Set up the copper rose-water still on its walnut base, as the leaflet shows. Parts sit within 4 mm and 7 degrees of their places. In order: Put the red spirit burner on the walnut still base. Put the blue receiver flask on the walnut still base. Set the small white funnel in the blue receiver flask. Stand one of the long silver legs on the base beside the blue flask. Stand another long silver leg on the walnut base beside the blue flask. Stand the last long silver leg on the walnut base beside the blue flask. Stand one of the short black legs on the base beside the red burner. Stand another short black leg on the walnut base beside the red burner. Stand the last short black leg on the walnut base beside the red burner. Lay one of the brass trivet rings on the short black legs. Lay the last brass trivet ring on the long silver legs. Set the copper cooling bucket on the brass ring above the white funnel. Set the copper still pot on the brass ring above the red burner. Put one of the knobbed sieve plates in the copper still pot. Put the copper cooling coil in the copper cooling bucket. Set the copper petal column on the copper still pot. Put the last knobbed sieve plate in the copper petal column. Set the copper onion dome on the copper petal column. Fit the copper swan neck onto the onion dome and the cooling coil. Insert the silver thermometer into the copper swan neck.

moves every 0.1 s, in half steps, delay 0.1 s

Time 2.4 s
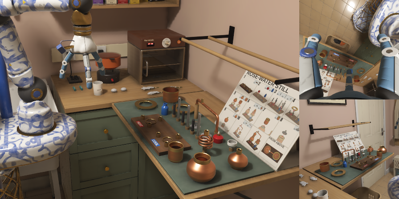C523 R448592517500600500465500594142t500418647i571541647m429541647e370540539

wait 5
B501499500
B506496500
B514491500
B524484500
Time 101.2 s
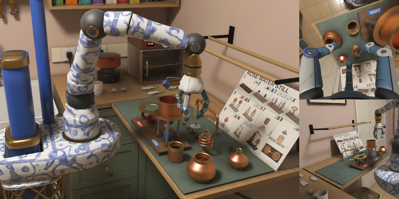C523 R541623512502600503539496592059t500460646i532518645m468519645e460547515

R535566430496500500500t500497500
R534566435496500500500
R527562448e529548454
R518556465e519540462
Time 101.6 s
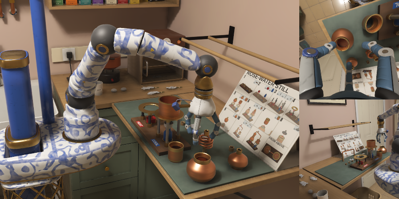C523 R549638497500600501539499592073t500455647i538522647m461522647e470557504

R508542482497500499500
R502528495
R500512500
hold
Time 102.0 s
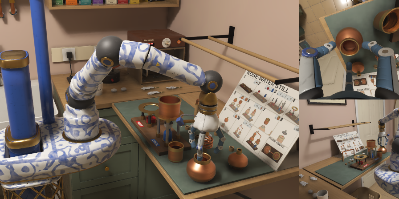C523 R551647493500600500539500592073t500455647i539522647m461523647e473563499

R500500500
hold
R501502502t500503500i497499500m503498500
R499510503t500505500i495498500m505497500
R496522501t500505500i495497500
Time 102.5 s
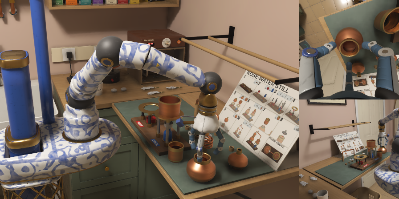C523 R551648493500600500539500592071t500456647i538522647m462522647e473563499

R498524501t500505500i496497500m505497500
R500522500t500505500i495497500m505497500
Rt500505500i495497500m505497500
Rt500505500i495497500m505497500
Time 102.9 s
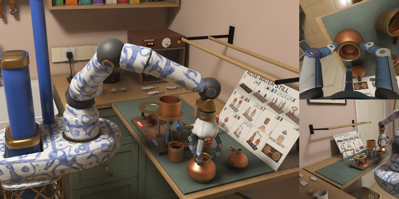C523 R551653493500600500539500592058t500463647i532518647m468518647e474564498

Rt500500499i499500500m505497500
R500500500t500504499i494497498m506497498
Rt500511497i486492495m514492495
Rt500518495i479488491m520488491
Ri478487491m521488491
hold
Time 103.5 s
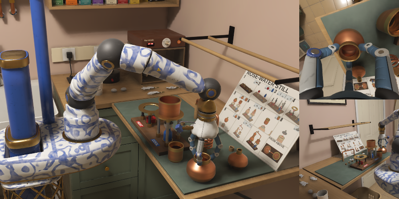C523 R551653493500600500539500592052t500465646i529517646m471517647e474564497

R498496501
R498484501
R499466503i479487491
R497438510
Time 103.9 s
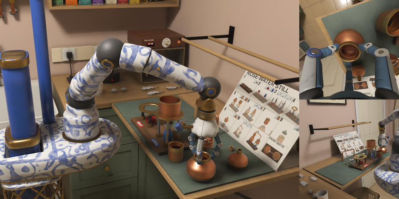C523 R551651493500600500539500592052t500465646i529517646m471517647e474564498

R494416522
R486404536e474456538
R480404547e473454545
R477406556e471456546
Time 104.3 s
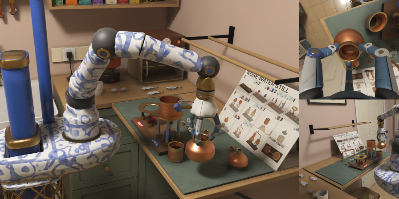C523 R549634499501600500539500592052t500465646i529517646m471516647e469557503

R477410561e471460546
R477414565
R473416567
R470418570i480486491
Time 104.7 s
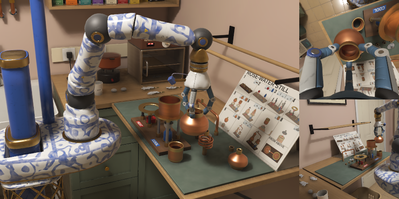C523 R543615512501600499539500592052t500465646i529517646m471516647e463548513

R469422575
R467432578e471472561
R462440584
R459452592
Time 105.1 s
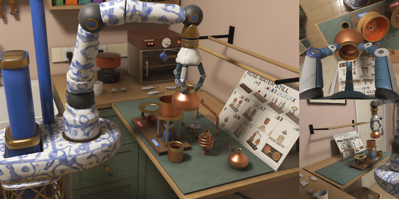C523 R537600528501600499539500592052t500465646i530517646m472517646e456542525

R458464594
R457478597
R456492600e458490633
R455508602501500502500
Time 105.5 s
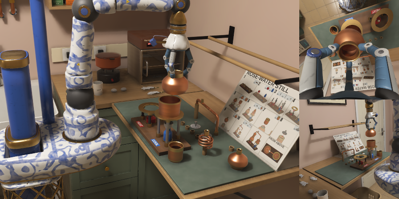C523 R527594548501600499539501592052t500465646i530517646m472517646e447537543

R454518600
R455530593
R458540590
R461552585e461514548
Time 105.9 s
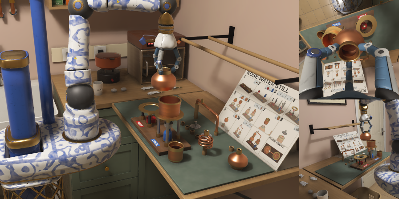C523 R518599569500600499539501592052t500465646i530517646m472517646e437539570

R461562580
R465570570
R470578559501500502500
R480576540
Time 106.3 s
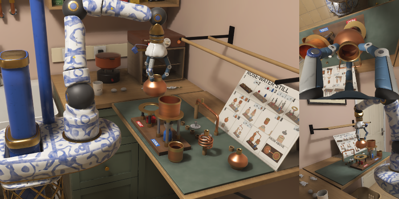C523 R510613585500600499539501592052t500465646i530517646m472517646e430542580

R488568524
R496550510
R499530503
R499512498
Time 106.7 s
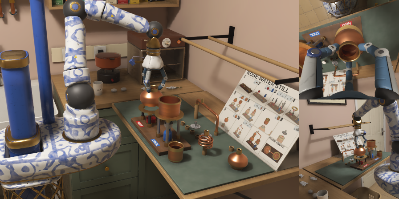C523 R508627590499600499539501592052t500465646i530517646m472517646e429544583

R500502500
hold
R500498500
hold
R502506499498500501500i480487492m519487492
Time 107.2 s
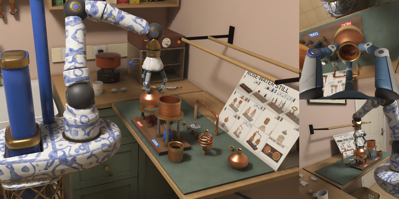C523 R508628590500600499539501592052t500465646i530517646m472517646e430544583

R502514499
R502516499
R502512499
R500506500
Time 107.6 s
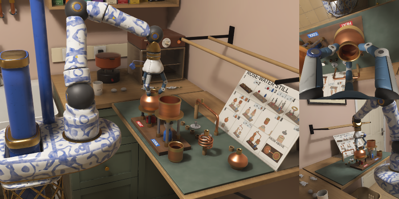C523 R508631590499600498539502592052t500465646i530517646m471516646e431544583

R500502500
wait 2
Rt500509498i490493497m510494497
R500498500t500501500i499500500m501500500
Rt500499500i501500500m499500500
Rt500499500i501501500m499501500
Rt500498500i501501500m498501500
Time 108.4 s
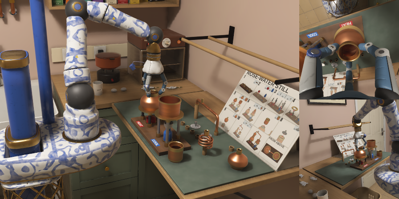C523 R508631590499600499539502592056t500463647i532518647m470517647e431544584

R500498500t500498500i502501500m498501500
R500488500t500493500i506503500m493504500
R500478500t500495500i506503500
R499476498
R499480498
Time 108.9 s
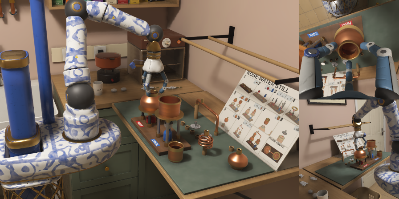C523 R508629590499600499539502592067t500457647i536520647m464520647e430544583

R500488500
hold
hold
hold
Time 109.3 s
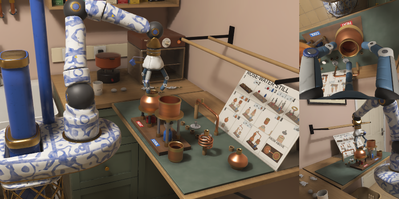C523 R508626590499600499539502592070t500457647i538521647m463521647e430543583

R509490496499502498500t500506500i495497500m505497500
R524482490500504496500t500512500i490495500m510494500
R551480482502512495500t500513500i489494500m511494500
R575488472502518495500t500513500i489494500m511494500e561502506
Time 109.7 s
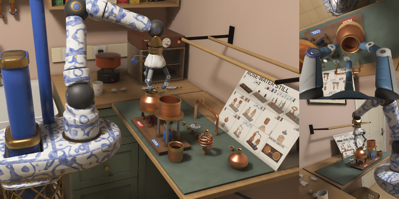C523 R512624588501600499541501591056t500465647i532518647m469518647e431543582

R592506466504520494500t500506500i490494500e576510517
R595526464504522494500t500506500i495497500m505497500e584520527
R591546464504522494500t500502499i498499499m502499499e585528531
R587560463503524492500t500507498i494497497m507496497
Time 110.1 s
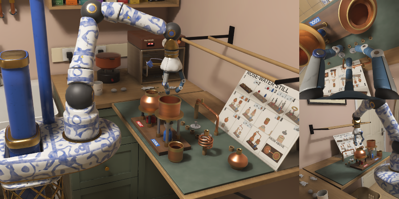C523 R531627581504600501555497584035t500475647i522513647m477513647e446545586

R581566461503522492500t500501500i498499500m502499500
R579568460503522492500t500503499i495497499m505497499
R579570460504522494500t500507497i491494496m509495496
R580568464504522494500t500498501i501501501m499501501e588554510
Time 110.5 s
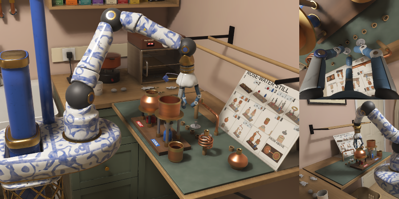C523 R548641573508600502568493573025t500479646i518510645m482511646e465553591

R581568472503520497500m496502502e587562508
R580564479500520500500e587568502
R563556486499516507500e577568499
R544546491496510512500
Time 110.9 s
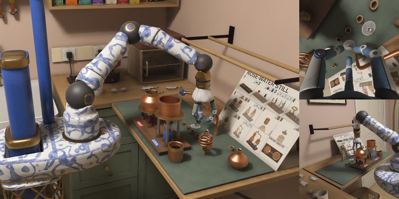C523 R565654567507600502578493562029t500477647i519511647m480511647e484566592

R523534497496504510500i501500500
R506522500496500506500
R498510501499500503500
hold
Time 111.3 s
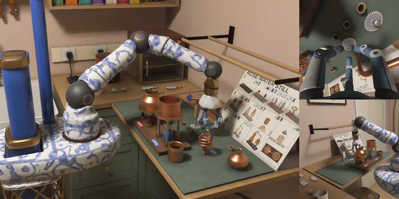C523 R569661567500600499580500560030t500476647i520512647m480511647e493576592

hold
hold
R501510502t500504500i497499500m503499500
R501522502t500506500i496497500m504498500
R499526503t500506500i496497500m505497500
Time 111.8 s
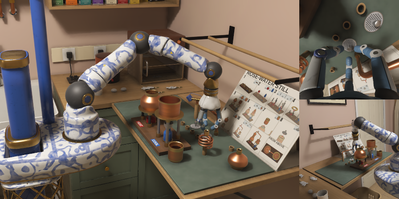C523 R569662567500600499580500560029t500477647i520511647m480511647e494577592

R500520500t500506500i495497500m504497500
R500512500t500506500i495498500m505497500
Rt500506500i495498500m505497500
Rt500506500i495497500m505497500
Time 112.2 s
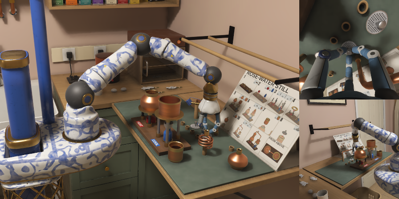C523 R569666567500600499580500560016t500485647i514508647m486508647e495578593

Rt500506500i495497500m505497500
Rt500503498i497498498m504498498
Rt500508495i491494494m510495494
R500498500t500512493i485491490m515491490
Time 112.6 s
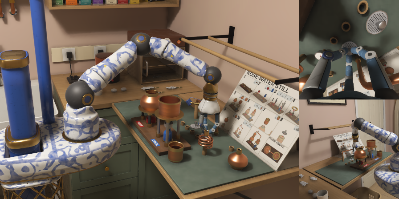C523 R568666567500600499580500560009t500489648i512507648m488507648e495578593

R498486501t500514492i483490489m517490489
R492472501t500513493
R469458504i484491490m516491490
R445448507e444452516
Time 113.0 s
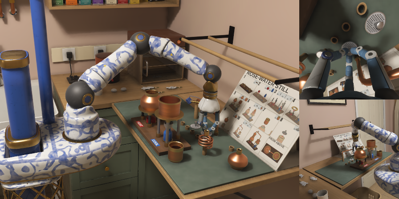C523 R568664567500600499580500560007t500490646i511506646m490506647e493577593

R425440513499500498500e426442519
R419436517e415438514
R421430523e414440506
R428424529e416446501
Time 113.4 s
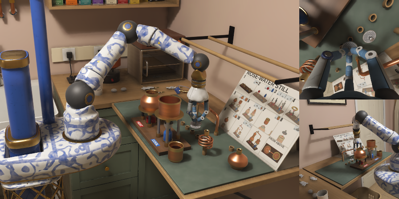C523 R554652570502600499580499560007t500490646i511506646m490506647e479564595

R431420532e416452495
R433418533e416458490
R433418533e417462486
R432422534e417466481
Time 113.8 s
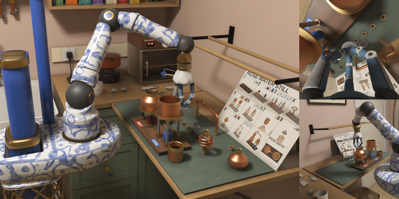C523 R539635576502600499580499560007t500490646i511506646m490506647e460554594

R423430533e412470479
R416438533e409476482
R414452532e410488491
R416470532
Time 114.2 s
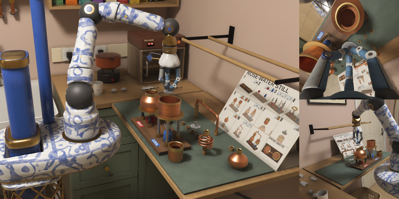C523 R523620583502600499580499560007t500490646i511506646m490506647e441547590

R431496526
R451516517i483492490m516490490
R473526509
R491524504
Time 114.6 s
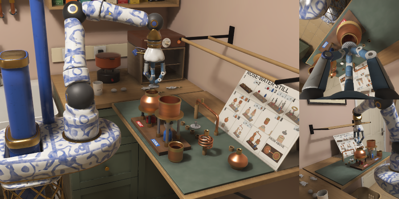C523 R509618589502600499580499560007t500490646i511506646m490506647e426548590

R498514501
hold
hold
hold
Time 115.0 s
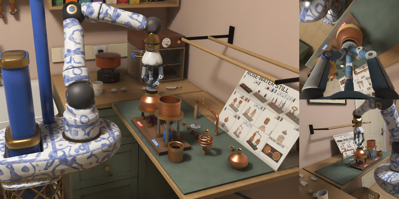C523 R507622589501600499580499560007t500490646i511507646m489506647e425548591

R503506501497500499500
R503514501496500500500
R503520501
R500522500
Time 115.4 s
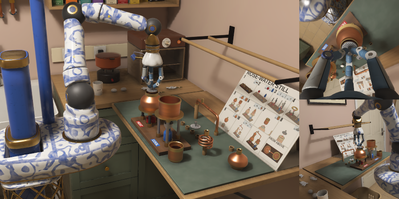C523 R508624589502600497580501560007t500490646i511507646m489506647e426549592

R499522498
R500518500
hold
R500502500
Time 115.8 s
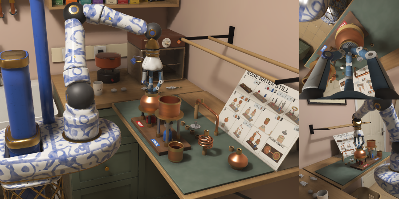C523 R508628589501600497580501560007t500490646i511507646m489506647e427549592

hold
hold
R500498500t500509495i487493492m513493492
Rt500503499i496498498m504497498
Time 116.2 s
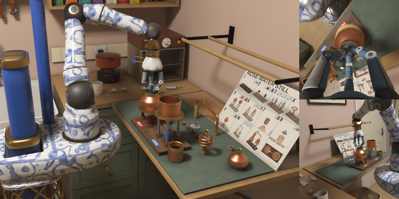C523 R508628589502600497580500560007t500490646i511507646m489506647e427549592

Rt500499500i501500500m499500500
Rt500499500i501501500m499501500
Rt500498500i501501500m499501500
R500496500i502501500m498501500
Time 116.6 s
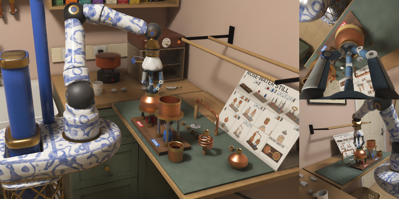C523 R508628589502600497580501560011t500488647i512508647m488507647e427549592

R500486500t500494500i505503500m495503500
R502474499t500489500i509505500m491505500
R510464492t500487500i510505500m491505500
R523460482500498500500i507503500
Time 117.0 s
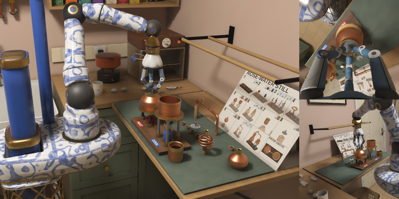C523 R508624589502600497580500560026t500480647i518511647m482510647e426549592

R548466468
R568478455500496500500i501501500
R582488446501496502500e584490479
R587494442500496500500e591498485
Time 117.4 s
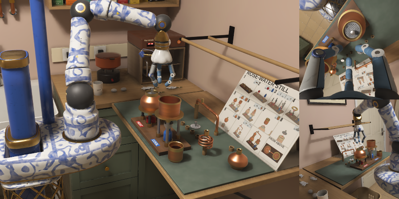C523 R519618582501600497579501562037t500473647i523513647m477513647e435546588

R591500442502496499500e591508492
R588504441501494497500e593516495
R584510436501494497500e590522494
R578518430e589524490
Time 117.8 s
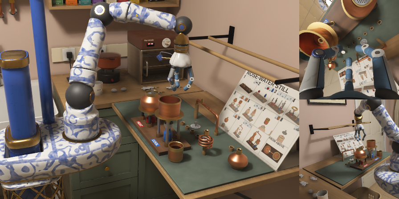C523 R538618569500600498576501564037t500473647i523514647m477513647e455547586

R568528421499496498500e582526484
R557534417499494498500e575526479
R548538414502494499500e569526474
R542542410502496499500e565526470
